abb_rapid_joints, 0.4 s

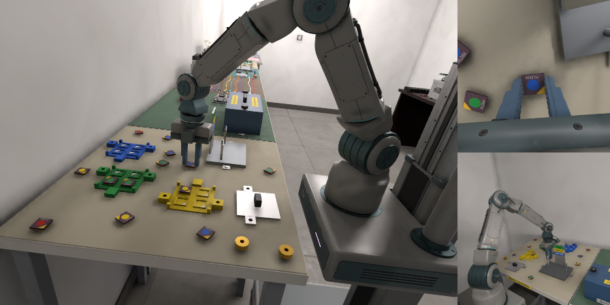R joints -24 32 -40 110 27 48 67, 527 -54 18, 0 0 -100, -99 12 0, 27. Torso joints 457. Camera 402 645 393, 2 -90 -43, -99 -7 10
MoveAbsJ [-24.4,32.1,-39.6,110.1,27.1,47.6,67.1], vmax, fine, tool0;
g_MoveTo 27.1;
Set_torso [456.8];

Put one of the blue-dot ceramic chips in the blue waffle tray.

MoveAbsJ [-22.2,31.0,-37.5,106.0,23.4,51.2,58.4], vmax, fine, tool0;
g_MoveTo 22.2;
